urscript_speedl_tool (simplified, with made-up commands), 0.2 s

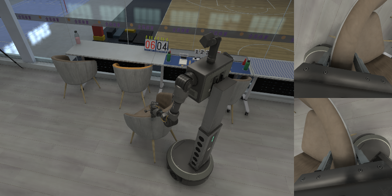R 325 1491 1594, -12 99 12, 98 13 -13, 63. L 48 1491 1351, -10 99 13, -1 -13 99, 63. Base. Camera 2269, 0 67 74, 100 0 0

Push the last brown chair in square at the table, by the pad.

right: speedl(in_tool([0.000, 0.000, 0.000, -0.01, 0.01, 0.02]), a=5)
right: rq_move(186)
left: speedl(in_tool([0.001, 0.003, -0.001, 0.00, 0.00, 0.00]), a=5)
left: rq_move(186)
set_base([0.081, -0.002, -0.26])
